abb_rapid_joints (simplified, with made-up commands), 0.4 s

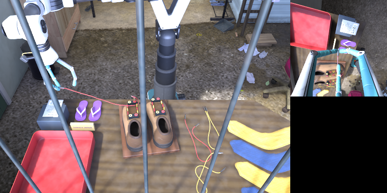R joints 108 83 -98 77 -87 100 21, 458 -574 1075, 0 5 -100, -89 45 2, 40, tips 0 -10 199, 7 4 199, -52 30 200. Torso joints 399. Base. Camera 1298 -305 1835, -69 8 -72, 14 99 -2
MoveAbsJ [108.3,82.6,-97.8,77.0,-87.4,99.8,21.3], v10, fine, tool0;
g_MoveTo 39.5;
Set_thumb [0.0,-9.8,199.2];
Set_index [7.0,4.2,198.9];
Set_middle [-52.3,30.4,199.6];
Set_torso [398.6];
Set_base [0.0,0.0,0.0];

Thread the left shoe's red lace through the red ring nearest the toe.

MoveAbsJ [111.6,80.5,-94.5,65.1,-92.4,105.9,9.9], v200, fine, tool0;
g_MoveTo 24.8;
Set_thumb [0.0,-4.6,197.6];
Set_index [1.3,-2.9,195.5];
Set_middle [-52.3,30.5,199.5];
Set_base [0.0,0.1,0.0];
